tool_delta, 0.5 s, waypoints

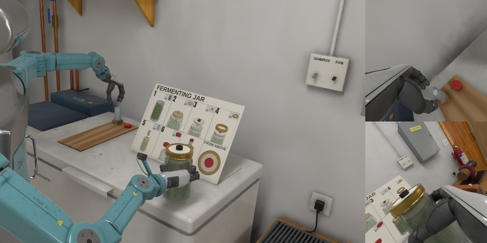R 25 562 1079, 3 20 98, 100 0 -3, 86, tips 15 -6 125, 21 95 126, 5 96 127. L -282 537 1680, 0 100 -1, -60 -1 -80, 42, tips 15 -18 125, 21 -75 125, 4 -75 125. Base. Camera 667, 2 35 94, 100 -7 0

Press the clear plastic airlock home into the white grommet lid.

R500500499500500500485t499531502i499471499m500488499 L493494514501499500499t500500500i500500500m500500500 B499500500
